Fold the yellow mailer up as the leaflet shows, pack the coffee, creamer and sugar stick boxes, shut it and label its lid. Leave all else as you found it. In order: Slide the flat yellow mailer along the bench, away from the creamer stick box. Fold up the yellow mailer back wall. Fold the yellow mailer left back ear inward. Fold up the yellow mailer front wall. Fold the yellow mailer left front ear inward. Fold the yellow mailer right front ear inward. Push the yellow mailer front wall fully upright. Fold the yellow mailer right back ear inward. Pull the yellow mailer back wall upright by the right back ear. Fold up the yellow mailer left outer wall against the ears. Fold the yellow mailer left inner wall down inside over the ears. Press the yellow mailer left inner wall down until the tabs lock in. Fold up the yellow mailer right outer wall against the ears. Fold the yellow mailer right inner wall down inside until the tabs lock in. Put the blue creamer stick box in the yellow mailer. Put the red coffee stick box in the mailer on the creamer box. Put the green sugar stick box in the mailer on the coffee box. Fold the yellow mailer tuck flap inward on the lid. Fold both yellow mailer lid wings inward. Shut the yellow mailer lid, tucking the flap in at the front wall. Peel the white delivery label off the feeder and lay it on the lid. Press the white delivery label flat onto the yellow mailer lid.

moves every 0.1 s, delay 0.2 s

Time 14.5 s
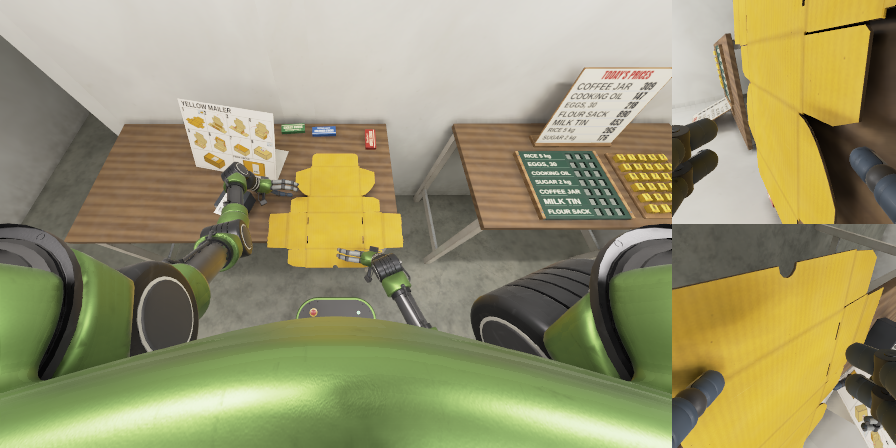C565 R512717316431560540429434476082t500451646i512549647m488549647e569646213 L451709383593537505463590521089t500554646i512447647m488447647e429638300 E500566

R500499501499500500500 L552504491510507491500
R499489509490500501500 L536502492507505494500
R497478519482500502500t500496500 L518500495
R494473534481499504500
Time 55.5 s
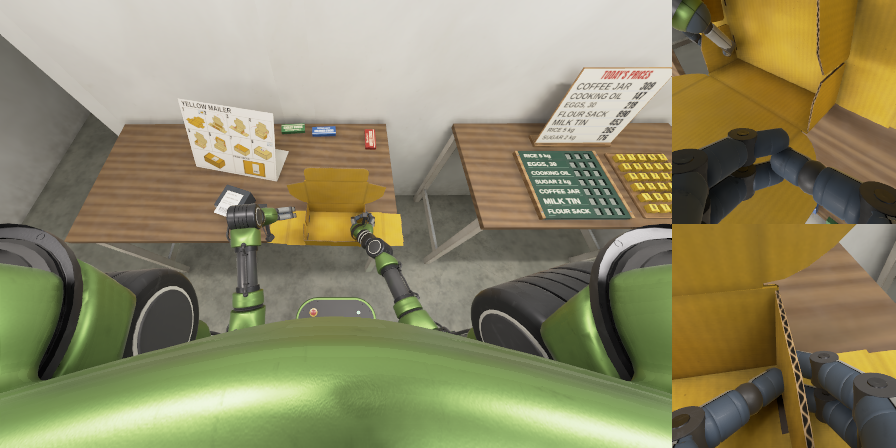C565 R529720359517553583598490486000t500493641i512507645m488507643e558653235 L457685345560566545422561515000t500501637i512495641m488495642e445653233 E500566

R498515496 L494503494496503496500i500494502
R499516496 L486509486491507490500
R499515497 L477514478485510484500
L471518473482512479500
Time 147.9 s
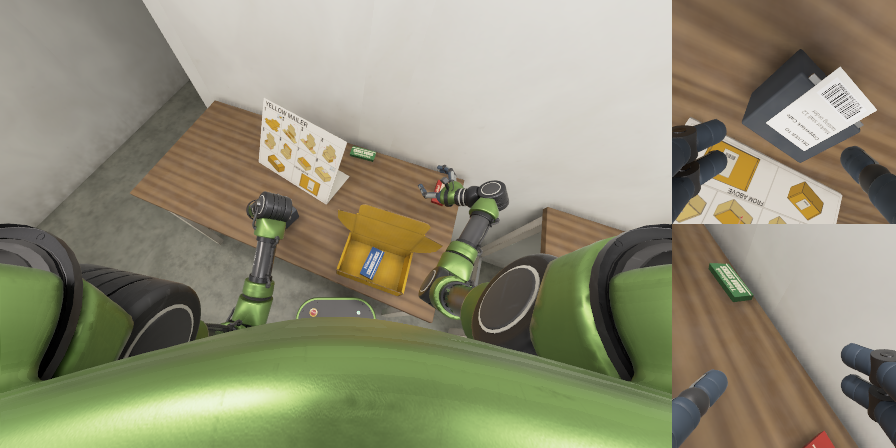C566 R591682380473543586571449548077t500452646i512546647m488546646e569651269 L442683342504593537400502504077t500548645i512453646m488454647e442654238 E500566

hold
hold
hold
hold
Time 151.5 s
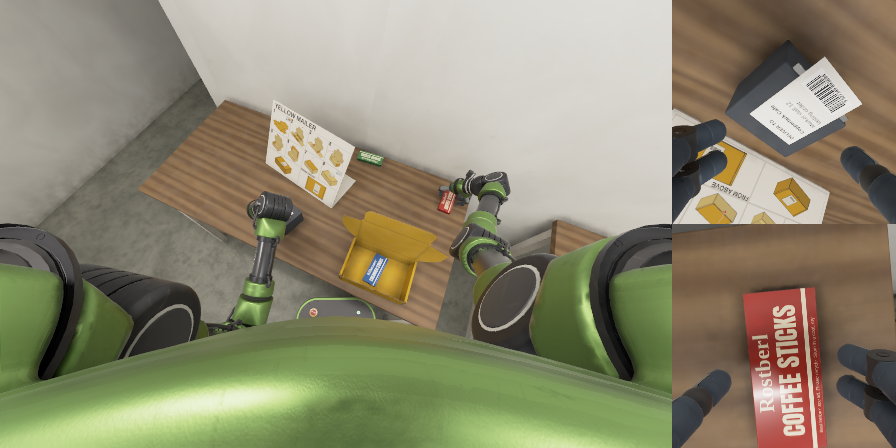C565 R626718381511597523589501455071t500455646i512544647m488543646e588635295 L442683343503593537400502504077t500548645i512453646m488454647e442654240 E500566

Rt500505500i500495500m500495500
Rt500505500i500495500m500495500
Rt500505500i500495500m500495500
Rt500505500i500495500m500495500
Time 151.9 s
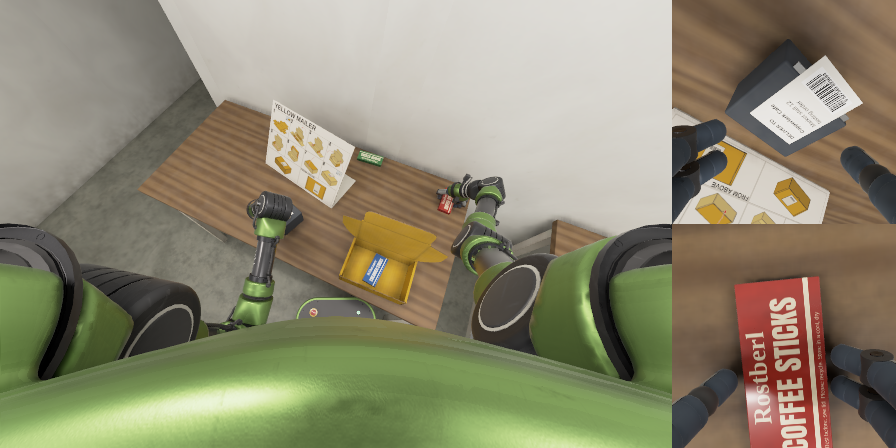C566 R626723380511597523589500455062t500460646i512539647m488539646e588634295 L442683343503593537400502504077t500548645i512453646m488454647e442654240 E500566

Rt500505500i500495500m500495500
Rt500501500i500495500m500495500
Rt500503499i500498499m500498499
Rt500507498i500496499m500496499
Rt500511498i500494499m500494499
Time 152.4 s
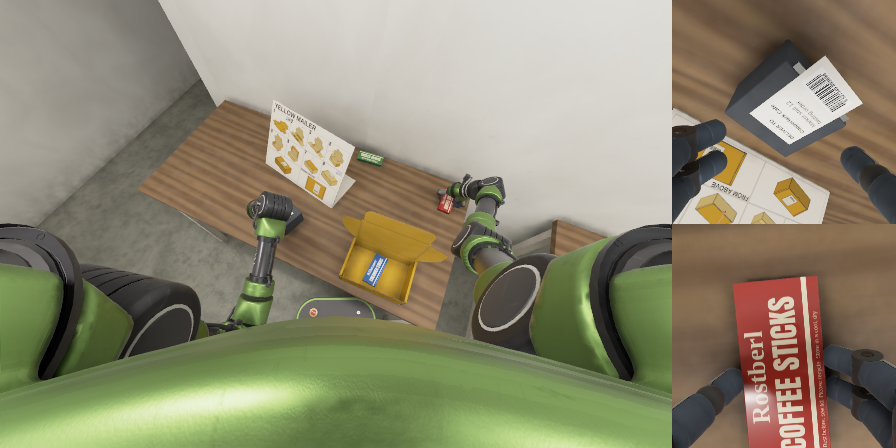C566 R626723380511597523589500455052t500464646i512534647m488534647e588634296 L442683343503593537400502504077t500548645i512453646m488454647e442654240 E500566

R499496499
R499483499i500492499
R500467500499500501500m500492499
R503450505497500501500
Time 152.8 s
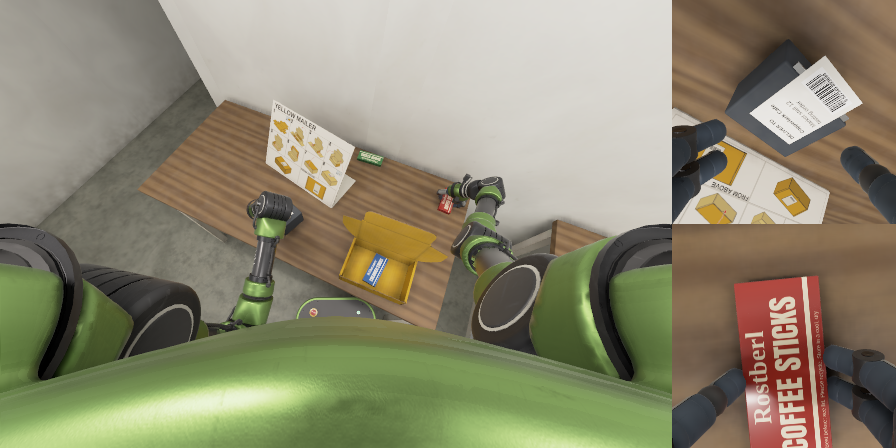C566 R626722380511597523589500455050t500467645i512534647m488534646e588634295 L442683343503593537400502504077t500548645i512453646m488454647e442654240 E500566

R504442510496499501500
R498444511501493499500
R490453507507487496500
R478465501515478492500
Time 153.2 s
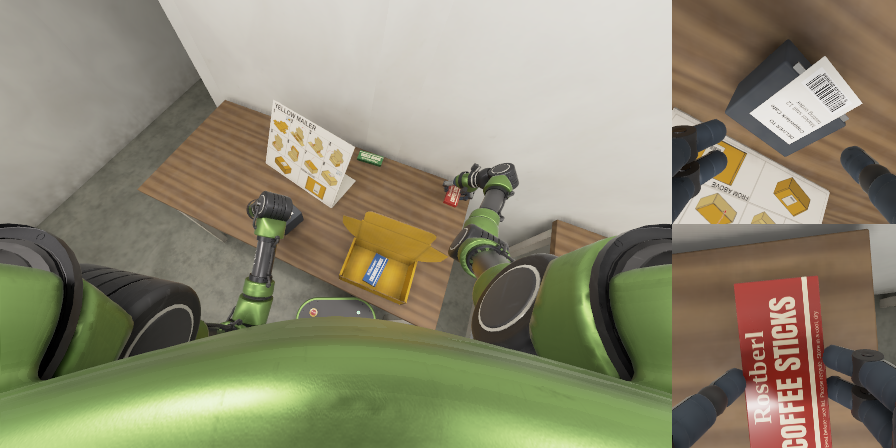C565 R627706383510597521590500456050t500467645i512534647m488534646e587636294 L442683343503593537400502504077t500548645i512453646m488454647e442654240 E500566

R469474496522470488500
R463480493526466486500
R461482492528464486500
R461483493528464486500
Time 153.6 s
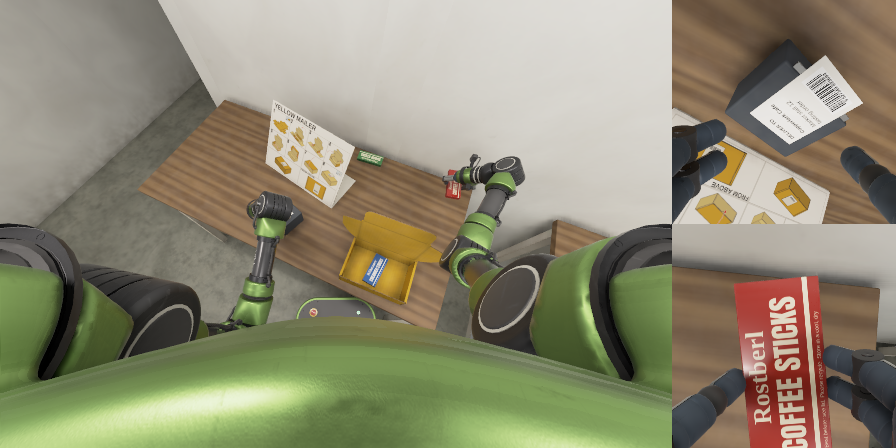C566 R620694384511591541598496481050t500467645i512534647m488534646e582641288 L442683343503593537400502504077t500548645i512453646m488454647e442654240 E500566

R462484494528464485500
R462484494528464485500
R463484494528464485500
R463484494528464486500
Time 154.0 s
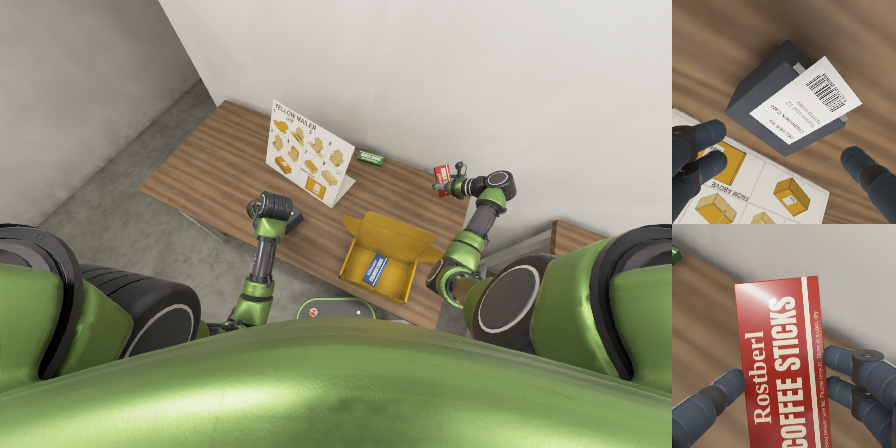C565 R607688382501570571596479520050t500467645i512534647m488534646e574648277 L442683343503593537400502504077t500548645i512453646m488454647e442654240 E500566

R465485495527466487500
R475489496519475490500
hold
R495497499
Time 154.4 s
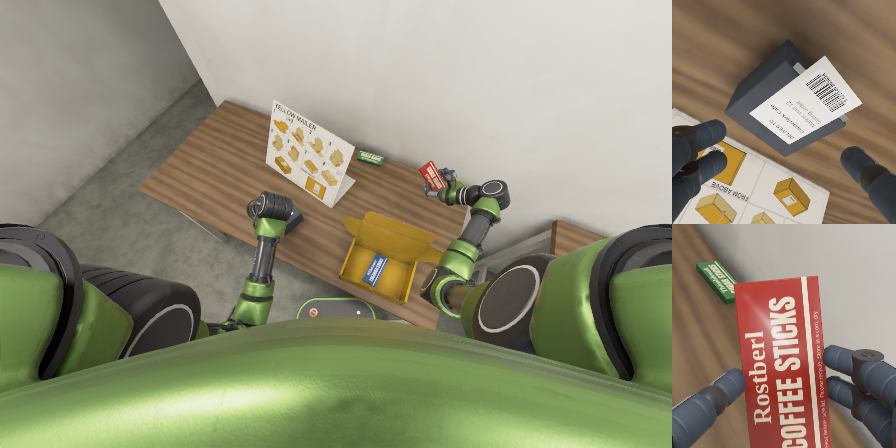C565 R594683381478546586576453545050t500467645i512534647m488534646e570650271 L442683344503593537400502504077t500548645i512453646m488454647e442654240 E500566

R498499499501499500500
hold
R500499499
hold
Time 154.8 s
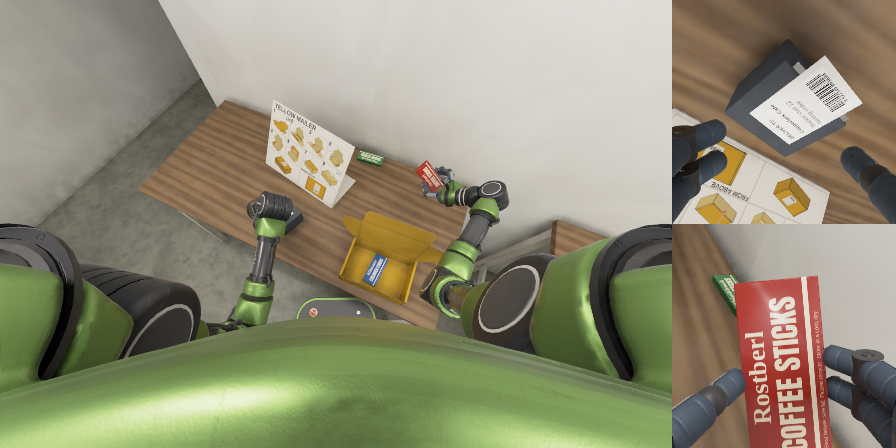C566 R592682381473542586571448548050t500467645i512534647m488534646e569650271 L442683343503593537400502504077t500548645i512453646m488454647e442654240 E500566

B497500497
B487502487
B474504473
B461506459
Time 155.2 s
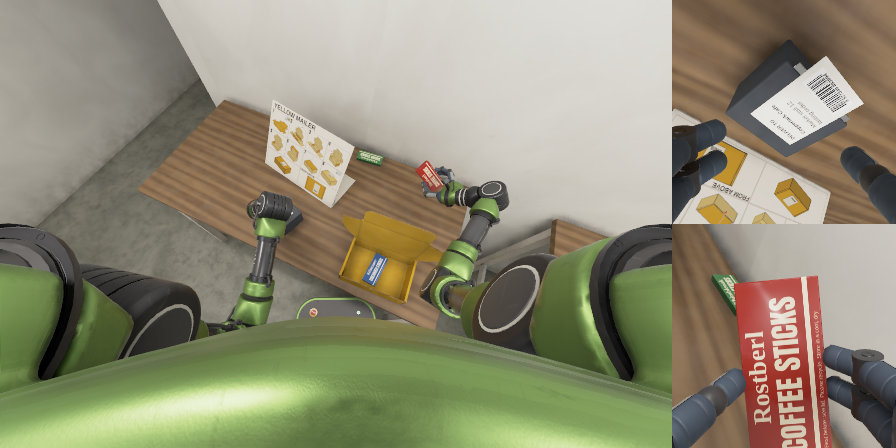C566 R592682381473542586571449548050t500467645i512534647m488534646e569650271 L442683343503593537400502504077t500548645i512453646m488454647e442654240 E500566

B450508448
B442510441
B439510437
B440510436
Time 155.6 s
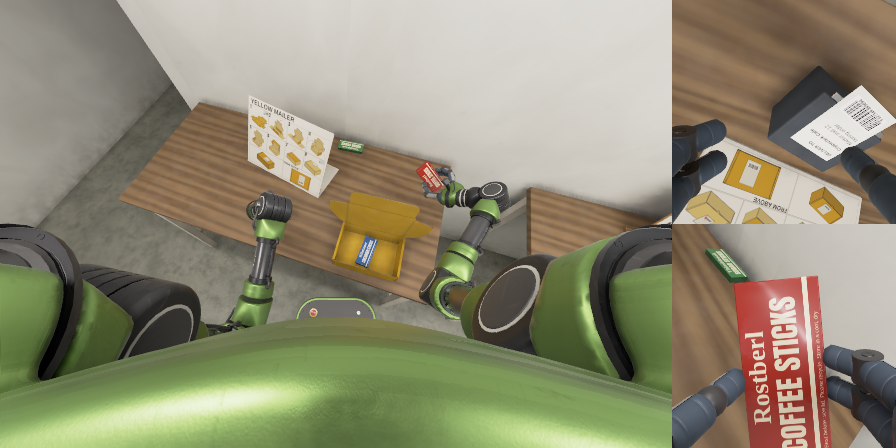C566 R592682380473542586571449548050t500467645i512534647m488534646e568651274 L442683342503593537400502504077t500548645i512453646m488454647e441654240 E500566

B443510439
B450509447
B459507457
B471505469
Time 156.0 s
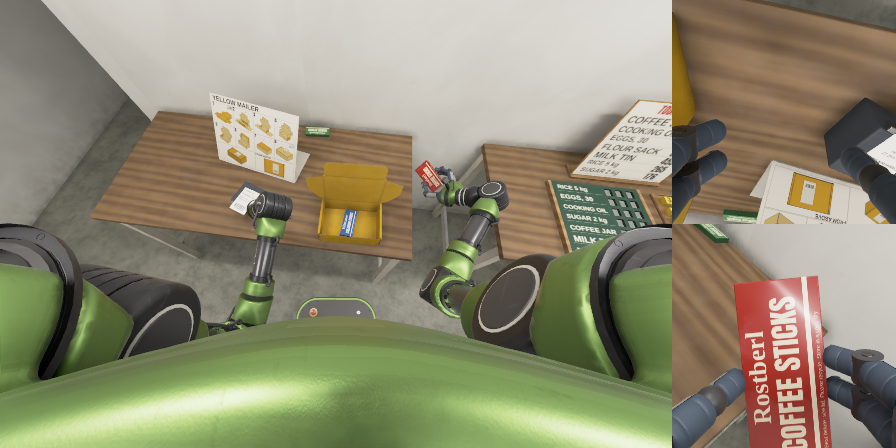C565 R591682382473542587571449548050t500467645i512534647m488534646e568650276 L442683344503593537400502504077t500548645i512453646m488454647e441654243 E500566

B484502482
B496498495
B501493500
B501490501
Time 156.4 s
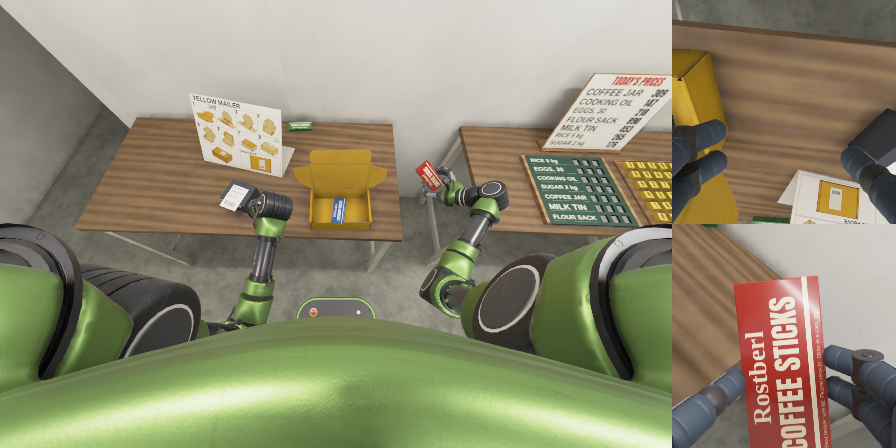C565 R592681382473542587571448547050t500467645i512534647m488534646e570651274 L443682345503593538400502504077t500548645i512453646m488454647e442654243 E500566

B500493500
hold
hold
hold
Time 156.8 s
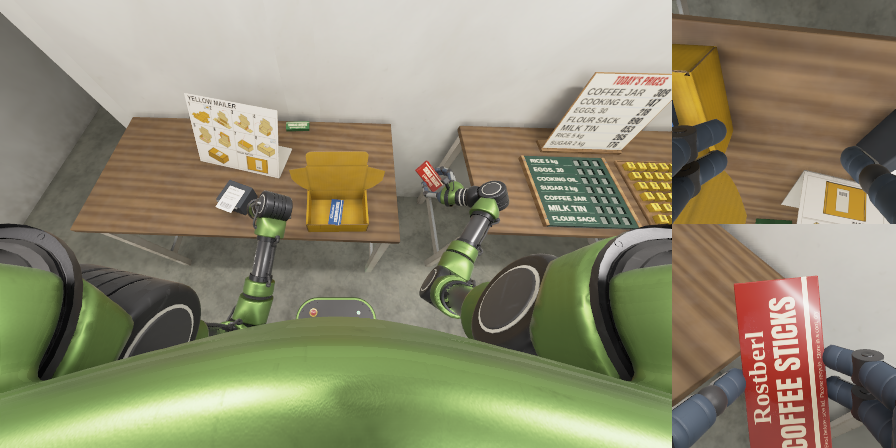C566 R591683381472542586571449548050t500467645i512534647m488534646e568650270 L442683343503593537400502504077t500548645i512453646m488454647e441654239 E500566

hold
hold
hold
hold
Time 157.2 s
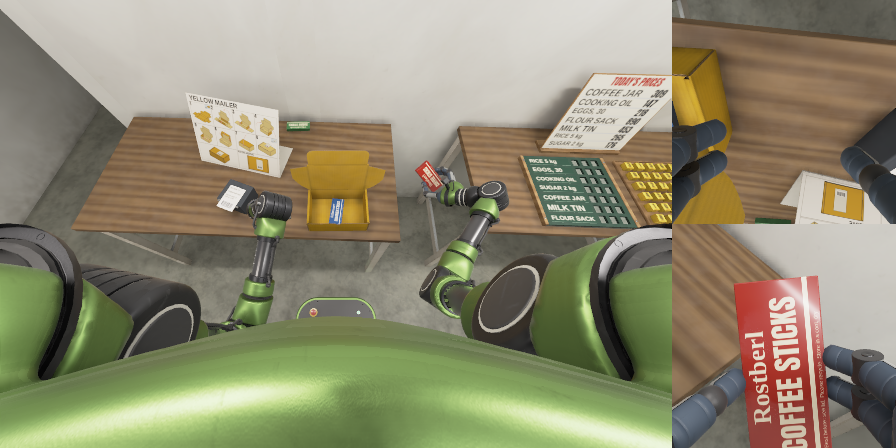C565 R592682381473542586571448548050t500467645i512534647m488534646e570650271 L443683344504593537400502504077t500548645i512453646m488454647e443654241 E500566

hold
hold
hold
hold
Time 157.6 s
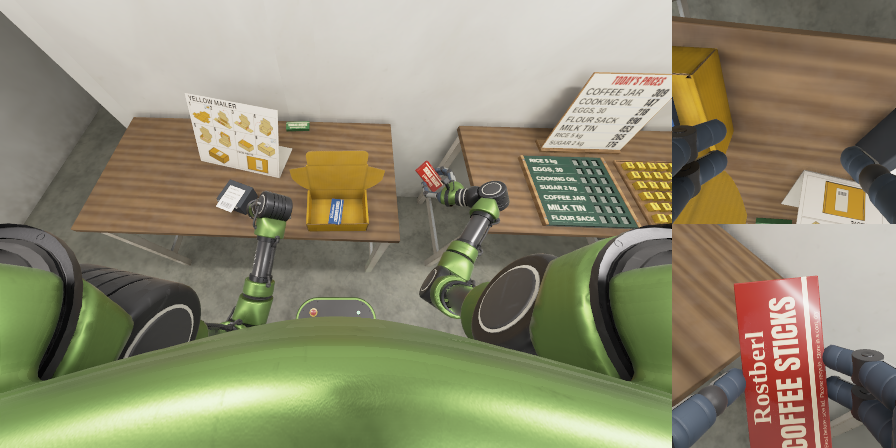C565 R592682381473542586571449548050t500467645i512534647m488534646e569650271 L442683343503593537400502504077t500548645i512453646m488454647e441654240 E500566

hold
R479504499499492493500
R457508497499483485500
R441511495498476479500
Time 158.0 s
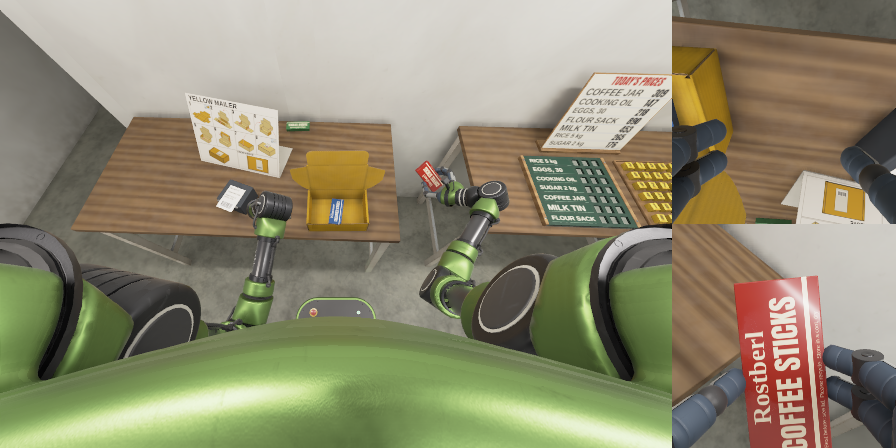C566 R592682381473542586571448548050t500467645i512534647m488534646e570650271 L442683343503593537400502504077t500548645i512453646m488454647e442654240 E500566

R436512493498473477500
R436511490499472476500
R437511486499471476500
R439510481500469475500
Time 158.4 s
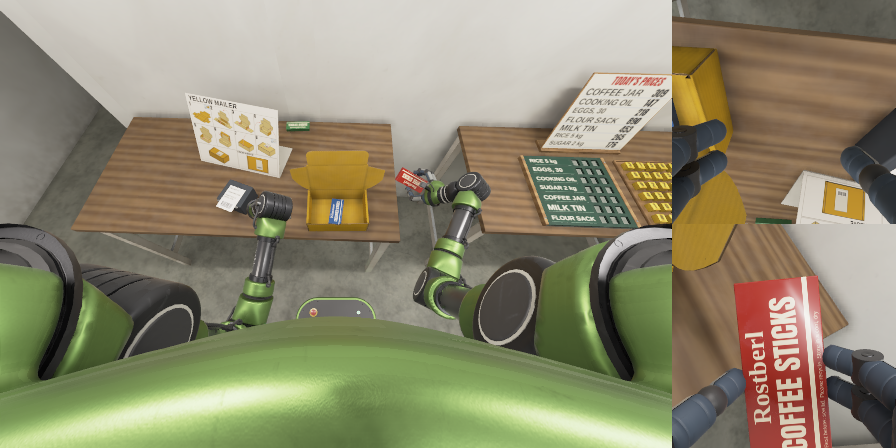C565 R572686380461552576541436565050t500467645i512534647m488534646e565651271 L442683343503593537400502504077t500548645i512453646m488454647e442654240 E500566

R440508477500468473500
R441505473500467472500
R442503471501466471500
R444505477501466470500
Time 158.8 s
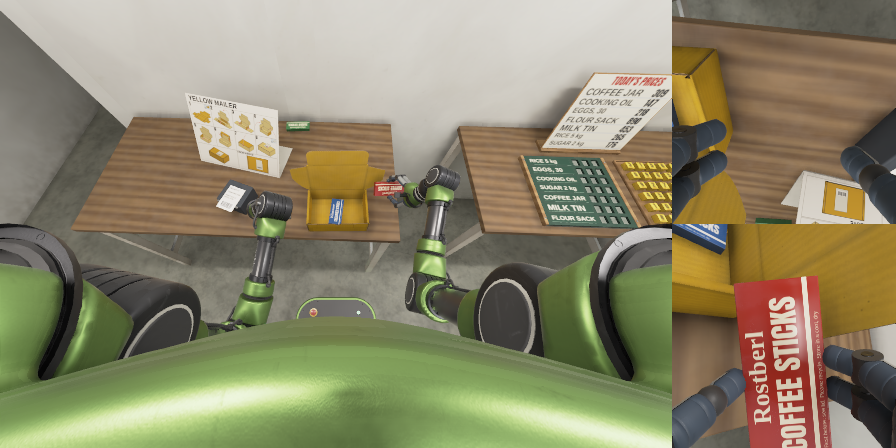C566 R551690373454566560495430572050t500467645i512534647m488534646e559652268 L442683343503593537400502504077t500548645i512453646m488454647e442654240 E500566

R447509486501466469500
R448510494501466468500
R448509497501465468500
R447504497501466468500
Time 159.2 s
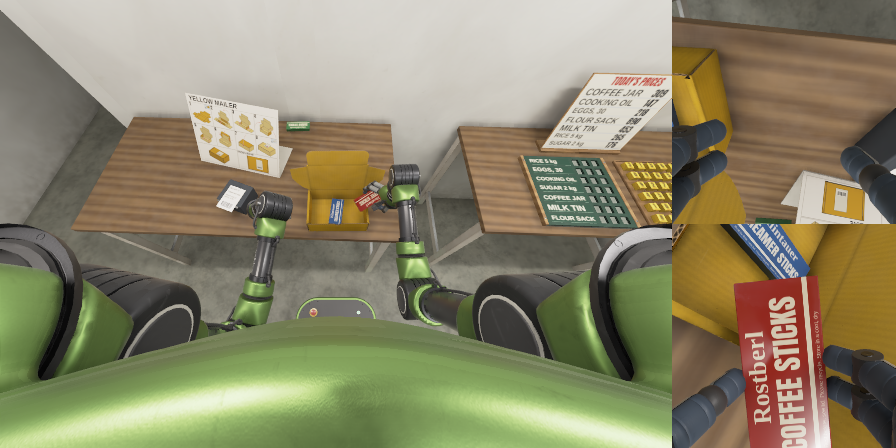C565 R532693366460581543444441558050t500467645i512534647m488534646e553653267 L443683344503593537400502504077t500548645i512453646m488454647e442654241 E500566

R446499495502466468500
R445493492503467468500
R446491491503469469500
R456501495499476475500
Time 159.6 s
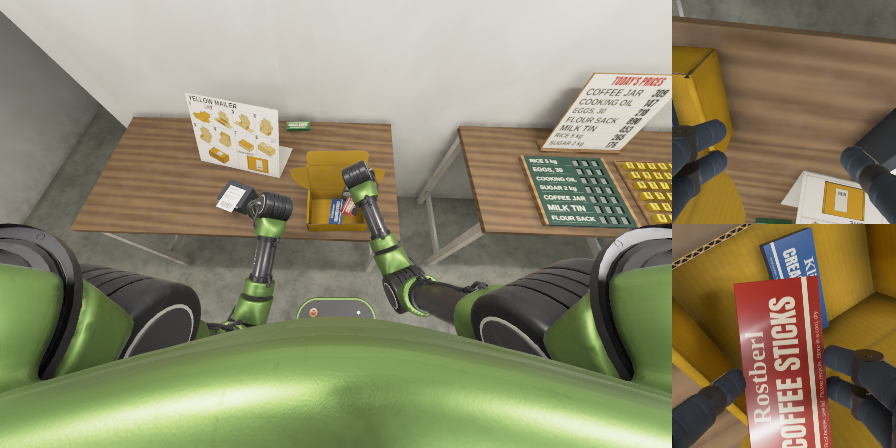C566 R514695364479593531408470526050t500467645i512534647m488534646e545651272 L443683343503593537400502504077t500548645i512453646m488454647e442654240 E500566

R470516500494484483500
R485532506488493491500
R495542510485498496500
R500546510484500499500
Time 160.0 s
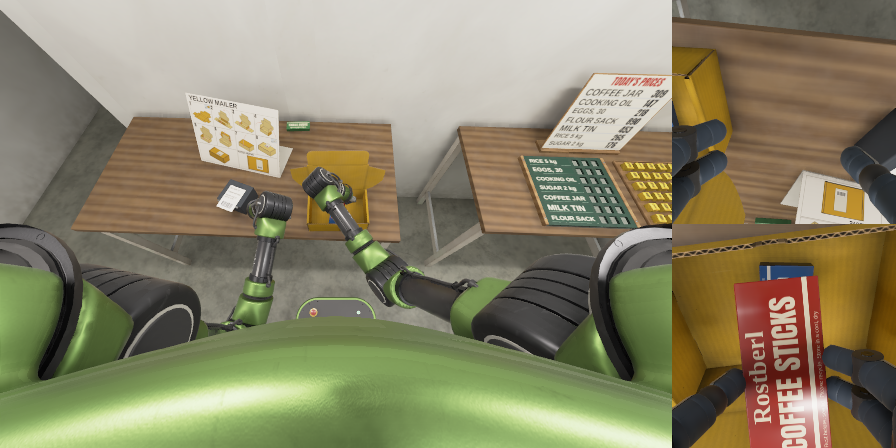C565 R501697363498597525400498499050t500467645i512534647m488534646e535648277 L443683344504593537400502504077t500548645i512453646m488454647e443654241 E500566

R501544508485500500500
R501535504487500500500
R501525501490500500500t500506499i500494499m500494499
R501514499t500502500i500498500m500498500
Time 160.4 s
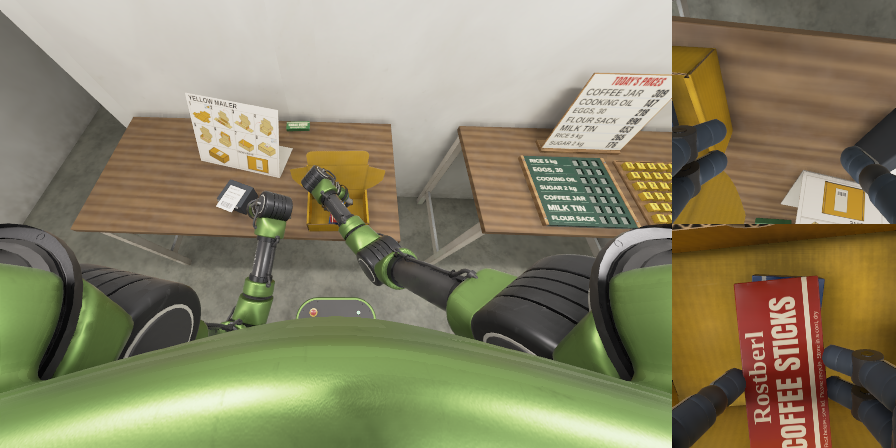C566 R500713366500600507400500499050t500467645i512534647m488534646e528641289 L443683343503593537400502504077t500548645i512453646m488454647e442654240 E500566

Rt500499500i500501500m500501500
Rt500498500i500502500m500502500
Rt500497500i500504500m500504500
Rt500496500i500505500m500505500
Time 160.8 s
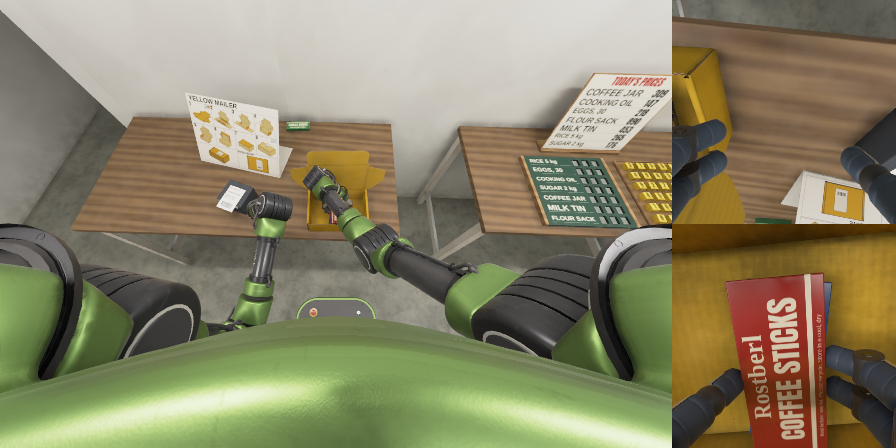C566 R500718366500600500400500499053t500465645i512535647m488535647e526637295 L443683343504593537400502504077t500548645i512453646m488454647e442654240 E500566

Rt500491500i500509500m500509500
Ri500507500m500507500
hold
hold
R500497499501500500500 L497498499500499500500
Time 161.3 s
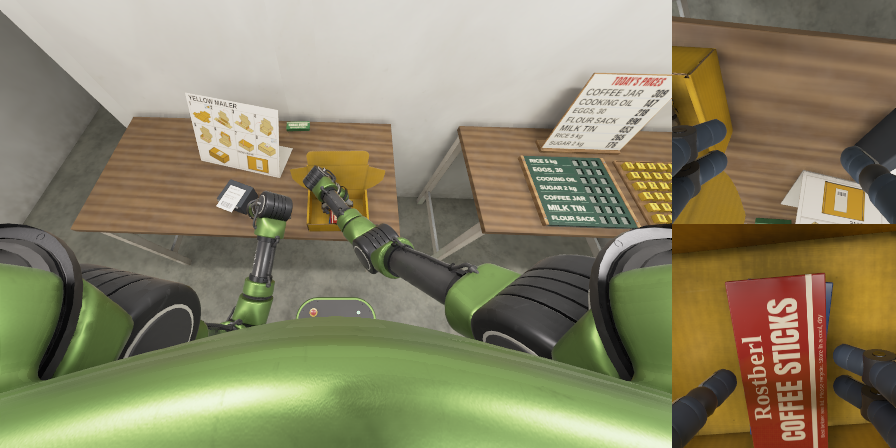C566 R500718366500600500400500499068t500457645i512542647m488542647e526637295 L443683343504593537400502504077t500548645i512453646m488454647e442654240 E500566

R500486498506500500500 L479492498500495500500
R500473496512500500500 L458484498501490500500
R501462492516500500500 L443479498501486500500
R501456488517500500500 L438476497501484500500
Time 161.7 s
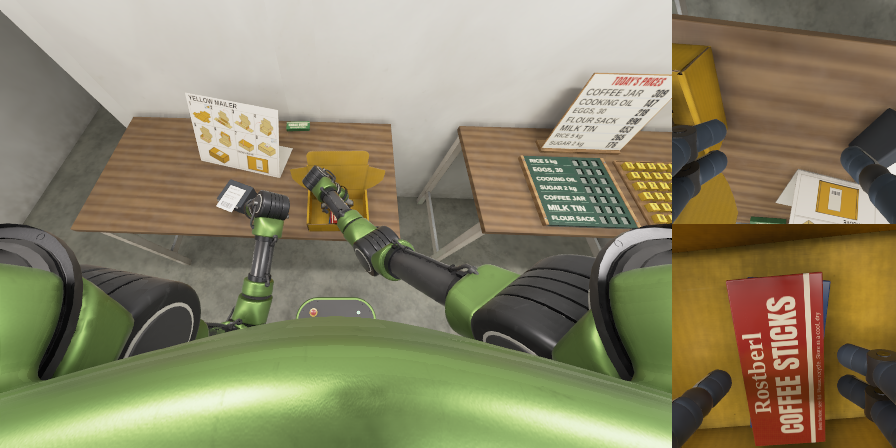C566 R500716366500600504400500499071t500455645i512544647m488544647e526638294 L439682343503593537400502501077t500548645i512453646m488454647e442654240 E500566

R502453486517500500500 L436476497500484500500
R504454486516500500500t500497500i500503500m500503500 L436476498500484500500
R515463486512500500500 L436477498500484500500
R528473485507500500500i500502500m500502500 L436477498501483500500
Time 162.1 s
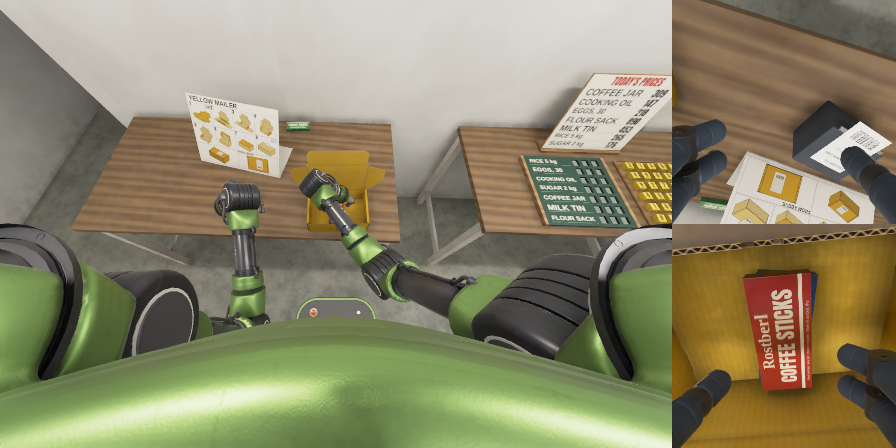C565 R500701363500597523400500499072t500455645i512544647m488544647e532646281 L417674343497592538402503483077t500548645i512453646m488454647e444654244 E500566

R539481485 L436476498501483500500
R544484485502500500500 L436476498501484500500
R546485485 L436476498500484500500
R546486484 L436476498500484500500
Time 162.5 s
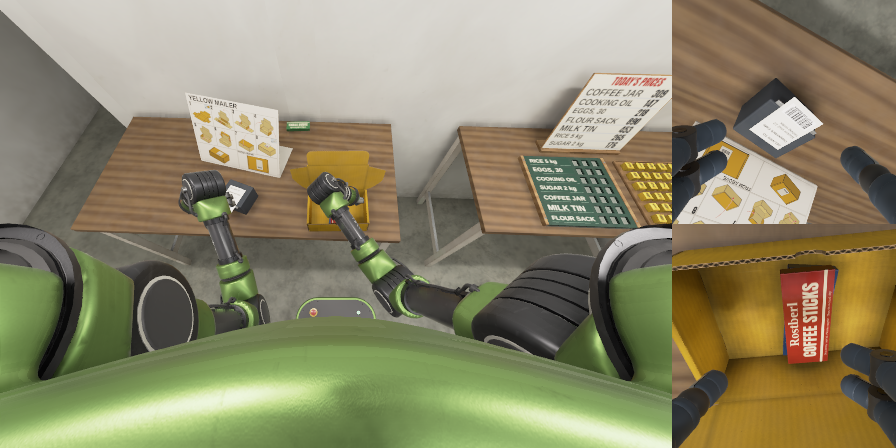C565 R509691359500595532400500499076t500453645i512546647m488546647e539650271 L395666342490592537407505464077t500548645i512453646m488454647e442654254 E500566

R546486484501500500500 L436476498500484501500
R546487485 L436476498500484501500
R546486485 L436476498500484500500
R546486485501500499500 L436476498501484500500
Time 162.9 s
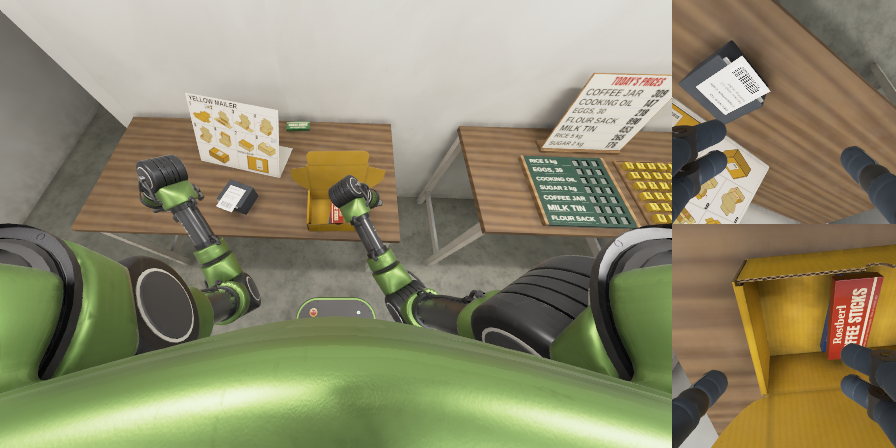C566 R525687354499595533400499498076t500453645i512546647m488546647e547653262 L372658342484592535415505448077t500548645i512453646m488454647e434652267 E500566

R546486485 L436476498501484500500
R546487485 L436476498501484500500
R546487484501501500500 L436475498500483500500
R543487485 L440477498500484500500
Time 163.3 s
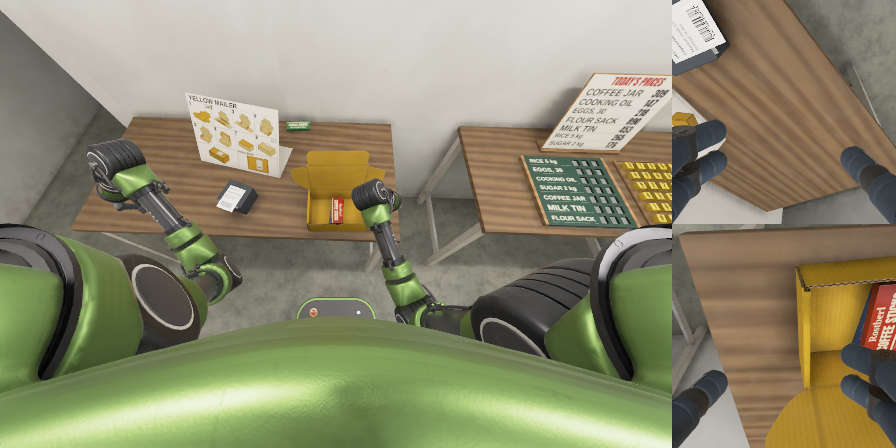C566 R541682349499594533400500498076t500453645i512546647m488546647e553654254 L350651342478592532426506433077t500548645i512453646m488454647e421647278 E500566

R531491489 L458483498500489501500
R516495494501500499500
hold
hold
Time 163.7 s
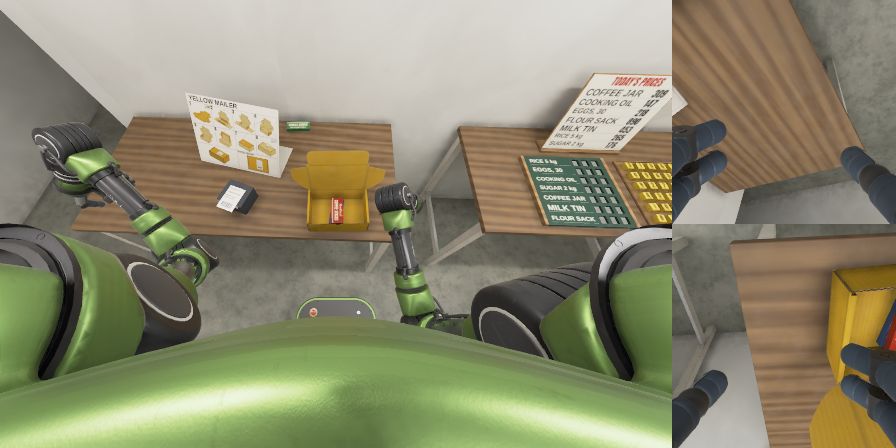C565 R554678345499594534400499499076t500453645i512546647m488546647e555654246 L331644341474592528439507421077t500548645i512453646m488454647e408638287 E500566

hold
L501499499
hold
hold
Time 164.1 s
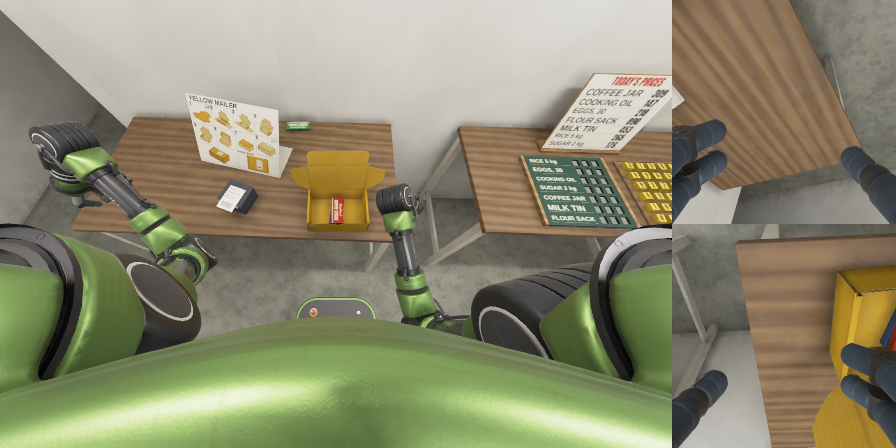C566 R554678344500594535400500499076t500453645i512546647m488546647e555654245 L330644341473592528439506421077t500548645i512453646m488454647e407638287 E500566

R503500500 L502498499
hold
hold
L502499499
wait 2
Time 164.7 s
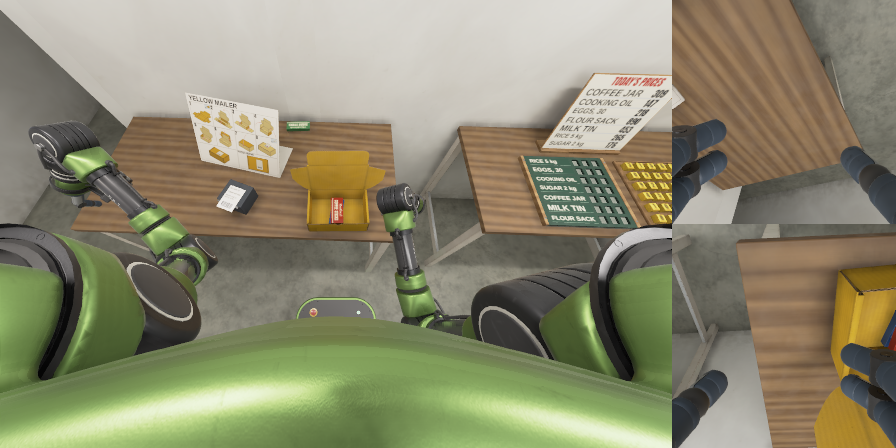C566 R555678345500594535400500499076t500453645i512546647m488546647e555654246 L331643341473592528439506421077t500548645i512453646m488454647e407638287 E500566

B501501497
B504504490
B509509478
B514515467
B519519456
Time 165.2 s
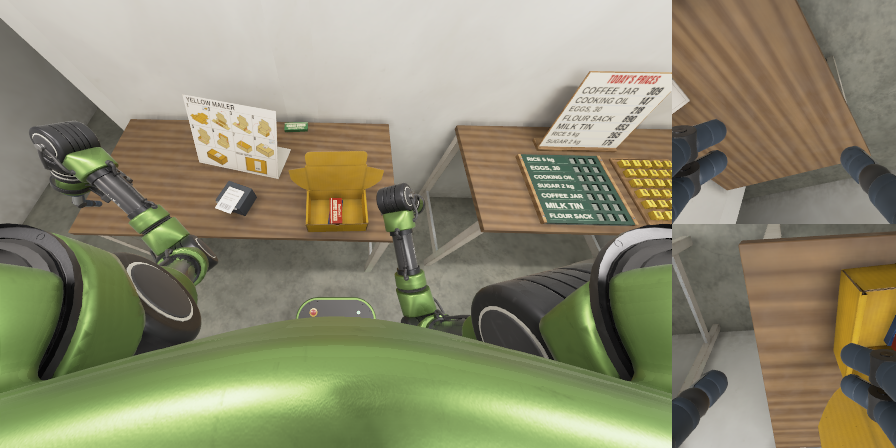C565 R554678345500594535400500499076t500453645i512546647m488546647e555654247 L330643342473592528439506421077t500548645i512453646m488454647e406638287 E500566

B523523447
B527526438
B530528432
B532529427
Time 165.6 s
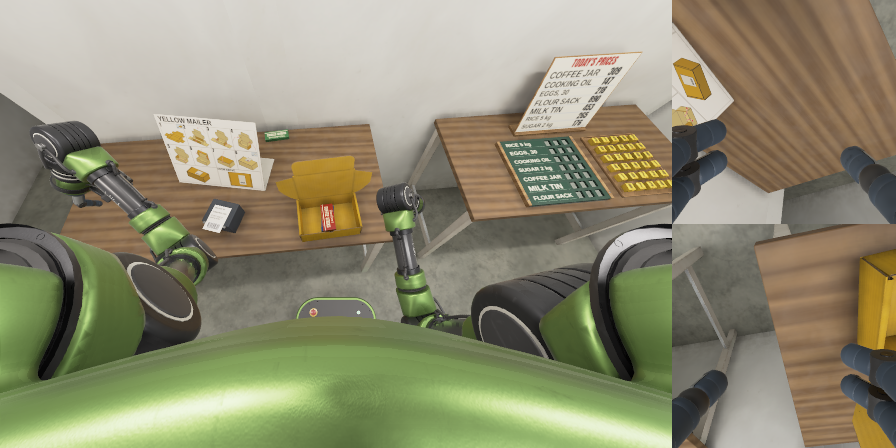C565 R554678345500594535400500499076t500453645i512546647m488546647e556654246 L331644342473592528439506421077t500548645i512453646m488454647e407638284 E500566

B533531423
B534532421
B534532421
B533531424
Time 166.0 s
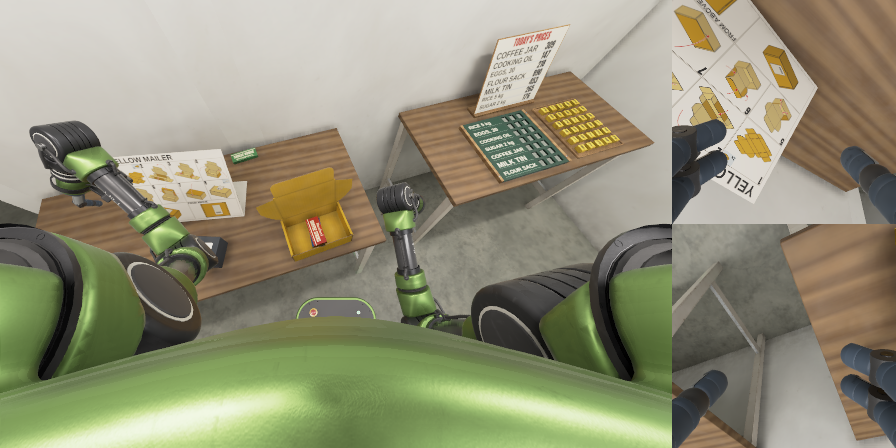C565 R555678345500594535400500499076t500453645i512546647m488546647e557654246 L331644342473592528439506421077t500548645i512453646m488454647e407638283 E500566

B531529428
B529527433
B526524439
B522521448
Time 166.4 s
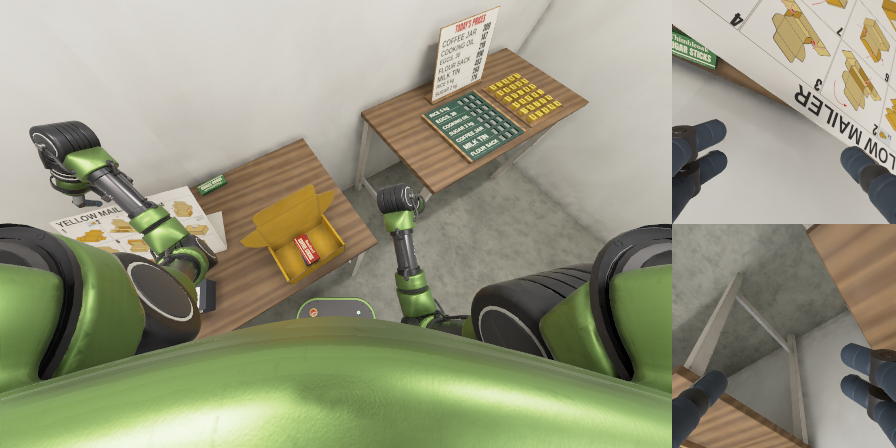C566 R555678345500594535400500499076t500453645i512546647m488546647e557654245 L331644341473592528439506421077t500548645i512453646m488454647e408638283 E500566

B517517458
B513514469
B508509480
B503504491
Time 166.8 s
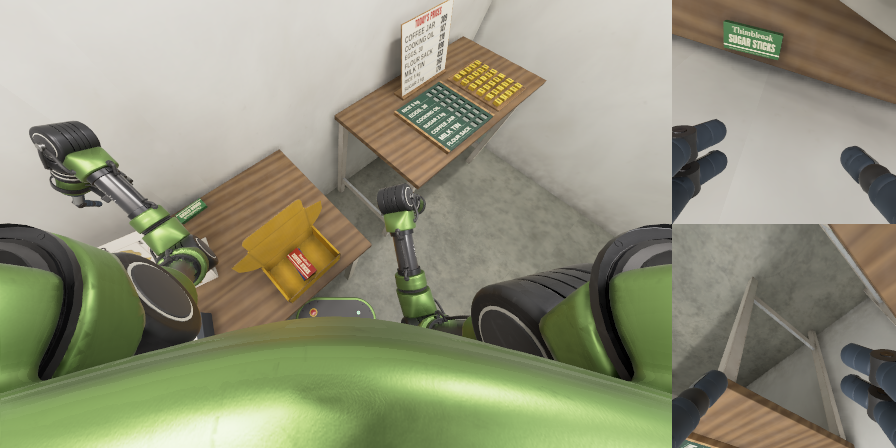C566 R555678344500594534400500499076t500453645i512546647m488546647e556654244 L331644341473592528439506421077t500548645i512453646m488454647e408638284 E500566

hold
hold
R501502499 L502500499
R500508500e500508502 L500508500e499507501
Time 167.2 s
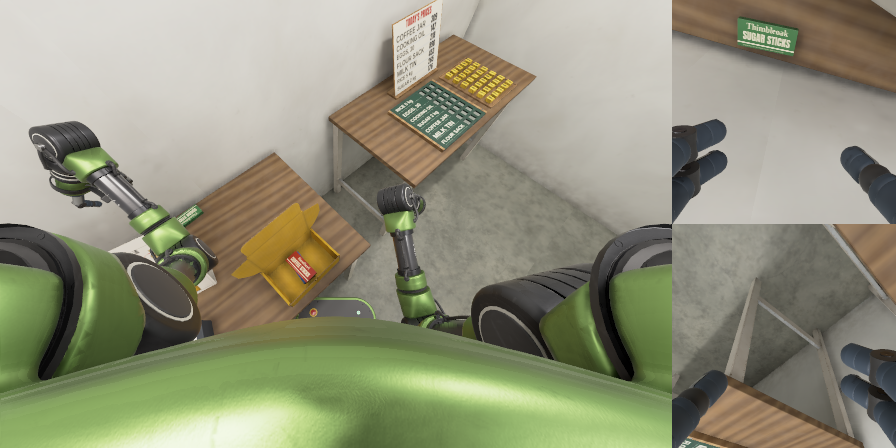C566 R555678344500594535400500499076t500453645i512546647m488546647e556654245 L331643341473592528439506421077t500548645i512453646m488454647e407638287 E500566

R500516501e500517502 L500517501e499516501
R500521500e500523501 L500522500e499522501
R501519499e500522501 L501519499e499521501
R501512498e500514501 L501511498e500513501
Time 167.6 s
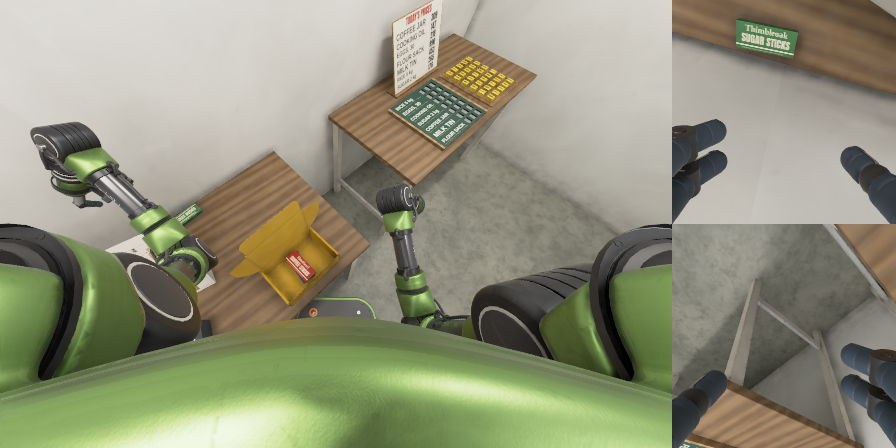C565 R554679345500594535400500499076t500453645i512546647m488546647e555653246 L331644341473592528439506421077t500548645i512453646m488454647e407637287 E500566

hold
hold
L501499499
hold
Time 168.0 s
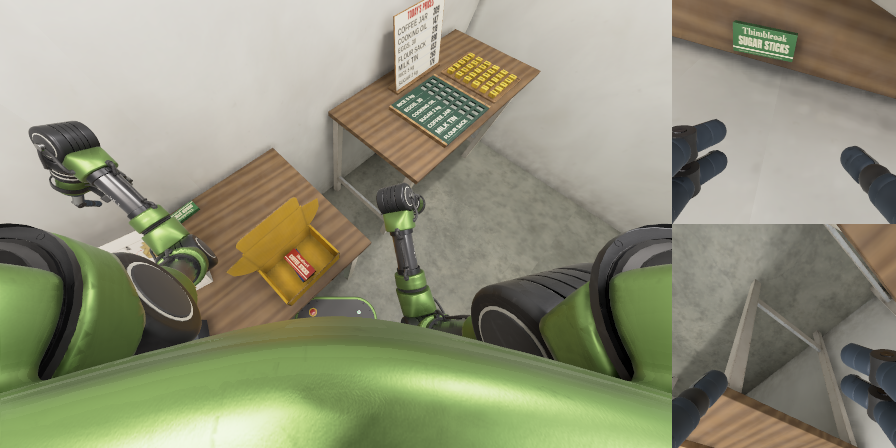C566 R554678345500594535400500499076t500453645i512546647m488546647e555654246 L331643341473592528439506421077t500548645i512453646m488454647e407638287 E500566

hold
L508517502499501500500t500506500i500494500m500493500
L514536504498502500500t500515500i500485500m500485500
L519550506497502500500t500522500i500478500m500481500
L520553506498502500500t500521500i500482501m500478500
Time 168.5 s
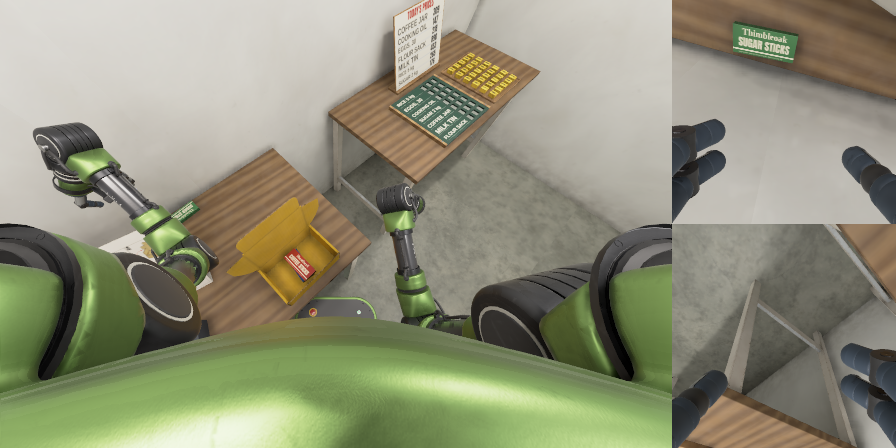C566 R554678345500594535400500499076t500453645i512546647m488546647e555654246 L332647342473592528438506421082t500550645i512451646m488451647e408638287 E500566

L521554506498503500500i500488500
L521554506498503500500t500507500i500493500
R501500499 L520554506498503500500
L520554507498503501500
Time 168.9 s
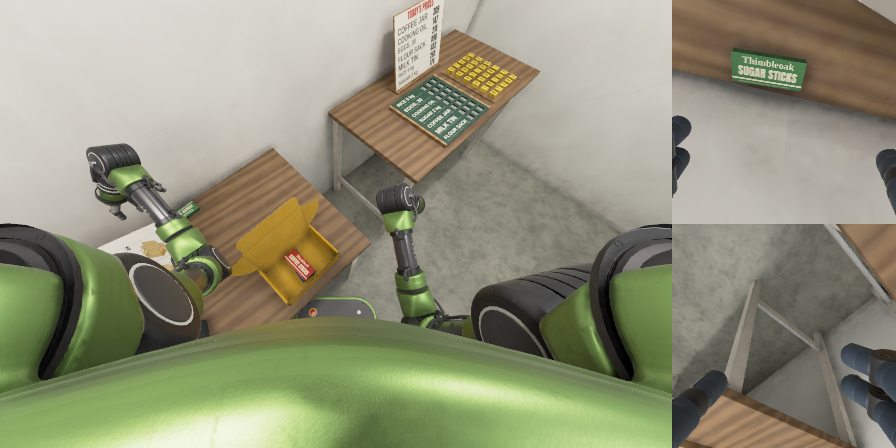C566 R554678345500594535400500499076t500453645i512546647m488546647e555654246 L338665344474593526436503423126t500574645i512429647m488426647e415643282 E500566

L520554507497503501500
L519550507
L514535504
L508517501500501500500
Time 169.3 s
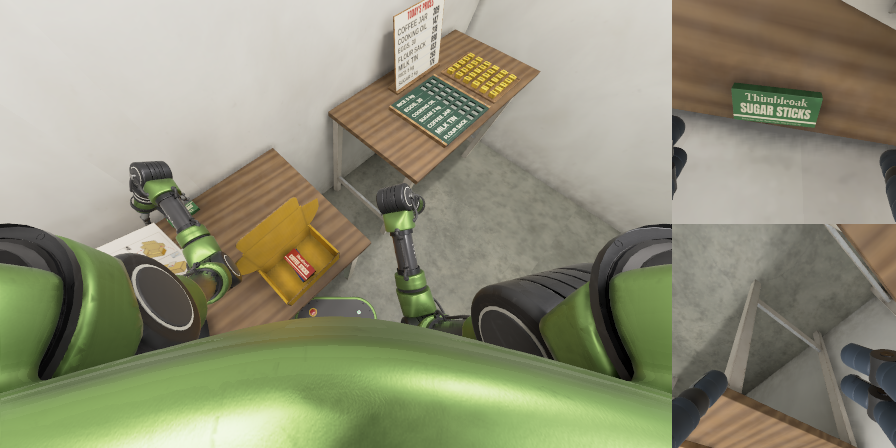C565 R554678345500594535400500499076t500453645i512546647m488546647e555654246 L345684347474594523434500425126t500575646i512426647m488426647e421646279 E500566

hold
L501500499
hold
hold
